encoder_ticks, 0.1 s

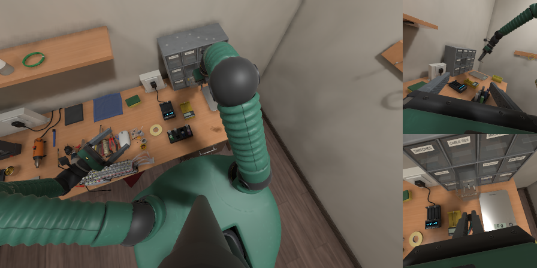R joints -23 31 -33 102 38 32 144, 604 -216 231, 41 4 -91, 8 -100 -1, 12. L joints 58 45 5 119 65 87 14, 412 264 256, 53 -84 -12, -85 -53 -3, 110. Torso joints 628. Base. Camera 86 -31 838, 34 -12 -93, -35 -94 -1
1785,2396,1670,3207,2479,2417,3682,12,2710,2557,2099,3407,2790,3037,2207,110,628,0,0,2048

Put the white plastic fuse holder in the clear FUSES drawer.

1782,2397,1668,3207,2477,2417,3686,0,2710,2559,2099,3404,2789,3038,2209,110,628,0,1,2048
